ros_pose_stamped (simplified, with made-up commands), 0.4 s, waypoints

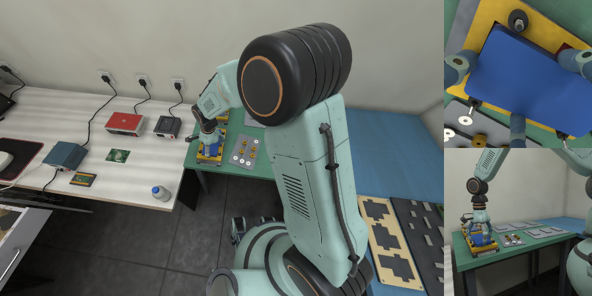R 399 263 870, 1 0 -100, 99 -16 1, 81, tips 0 -48 146, 42 25 147, -42 24 147. Base. Camera 39 210 1503, 49 0 -87, -1 -100 0
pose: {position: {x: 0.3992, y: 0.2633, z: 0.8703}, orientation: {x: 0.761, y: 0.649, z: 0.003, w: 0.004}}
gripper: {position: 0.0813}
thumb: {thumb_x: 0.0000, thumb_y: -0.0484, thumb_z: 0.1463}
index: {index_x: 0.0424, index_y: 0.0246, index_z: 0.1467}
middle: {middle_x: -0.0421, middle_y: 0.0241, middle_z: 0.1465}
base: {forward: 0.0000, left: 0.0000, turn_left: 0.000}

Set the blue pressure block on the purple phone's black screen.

pose: {position: {x: 0.3991, y: 0.2633, z: 0.8664}, orientation: {x: 0.761, y: 0.649, z: 0.003, w: 0.004}}
gripper: {position: 0.0664}
thumb: {thumb_x: 0.0000, thumb_y: -0.0359, thumb_z: 0.1446}
index: {index_x: 0.0246, index_y: 0.0164, index_z: 0.1437}
middle: {middle_x: -0.0243, middle_y: 0.0158, middle_z: 0.1435}
